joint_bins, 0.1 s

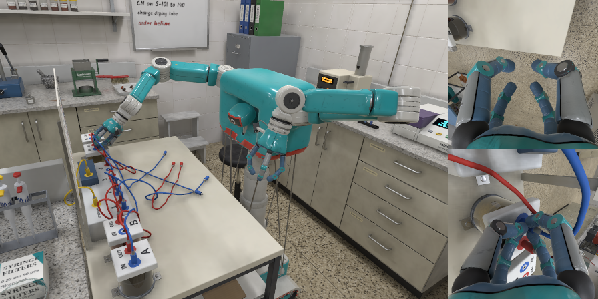R joints 89 47 -98 83 55 -46 123, 672 -214 116, 70 2 -72, 50 -73 46, 3, tips 0 -1 118, 13 0 121, 0 15 121, -6 0 121. L joints 90 120 -78 134 -77 75 -101, 325 441 244, 31 1 -95, -67 -70 -22, 34, tips 0 24 123, 23 0 123, 0 -24 123, -23 0 123. Torso joints 505. Base. Camera 760 979 649, -45 -78 -44, -87 49 4

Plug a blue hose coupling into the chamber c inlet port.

129 129 128 129 129 127 128 0 128 128 128 128 128 129 128 128 129 128 128 128 128 128 128 128 128 128 128 70 128 128 128 128 128 128 128 128 128 128 128 128 128 128 128 128
